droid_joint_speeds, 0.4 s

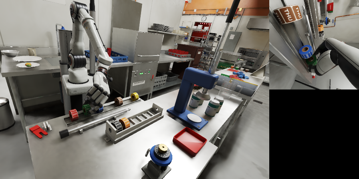R joints -13 5 131 -101 43 52, 589 -54 53, 10 -69 -72, 99 15 -1, 28, tips 22 32 176, 21 102 178, 9 61 99, -14 57 89, -30 56 80. Torso joints 487. Camera 1182 -205 448, -74 54 -41, 54 83 13

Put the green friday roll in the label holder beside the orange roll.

[-0.16, 0.01, -0.36, 0.46, 0.18, -0.58, 0.90, 0.000, 0.003, -0.001, 0.001, -0.002, 0.000, 0.000, 0.000, -0.009, -0.001, 0.002, -0.009, -0.002, 0.002, -0.007, 0.000]
